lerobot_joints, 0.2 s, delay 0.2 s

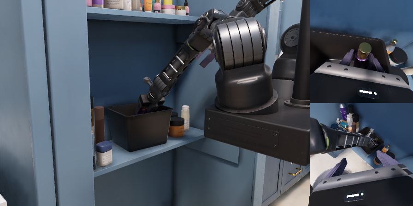R joints 9 -18 9 144 23 23 101, 430 -136 396, 52 39 -76, 77 -61 21, 110. L joints -49 89 -47 76 151 15 66, 724 -84 127, 72 -22 -66, -28 -96 0, 54. Torso joints 535. Camera -319 839 476, 70 -68 -21, -69 -72 1
{"right_j1.pos": 8.7, "right_j2.pos": -17.8, "right_j3.pos": 9.3, "right_j4.pos": 144.2, "right_j5.pos": 22.7, "right_j6.pos": 23.0, "right_j7.pos": 100.5, "right_grip.pos": 100, "left_j1.pos": -49.2, "left_j2.pos": 89.2, "left_j3.pos": -47.1, "left_j4.pos": 76.3, "left_j5.pos": 150.7, "left_j6.pos": 15.1, "left_j7.pos": 65.6, "left_grip.pos": 49, "t1.pos": 535.2}

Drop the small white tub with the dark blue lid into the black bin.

{"right_j1.pos": 8.7, "right_j2.pos": -17.8, "right_j3.pos": 9.3, "right_j4.pos": 144.2, "right_j5.pos": 22.7, "right_j6.pos": 23.0, "right_j7.pos": 100.5, "right_grip.pos": 100, "left_j1.pos": -49.1, "left_j2.pos": 89.1, "left_j3.pos": -47.1, "left_j4.pos": 76.5, "left_j5.pos": 150.6, "left_j6.pos": 15.2, "left_j7.pos": 65.5, "left_grip.pos": 49, "t1.pos": 535.1}
